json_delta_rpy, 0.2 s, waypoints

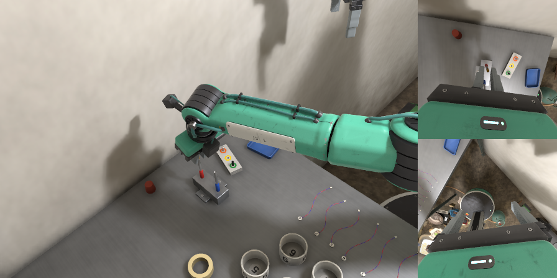R 436 -248 299, 0 0 -100, 0 -100 0, 110. L 825 -24 122, 17 -24 -95, -81 -58 0, 15. Camera 764 568 818, 3 -68 -73, -99 7 -11

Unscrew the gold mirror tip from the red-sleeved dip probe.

{"right": {"position": {"x": -0.2, "y": 0.1, "z": 0.2}, "rotation": {"roll": -0.1, "pitch": -0.1, "yaw": 0.0}}, "left": {"position": {"x": 0.2, "y": -0.4, "z": 0.5}, "rotation": {"roll": 0.2, "pitch": -0.4, "yaw": -13.4}, "grip": 0.00}}
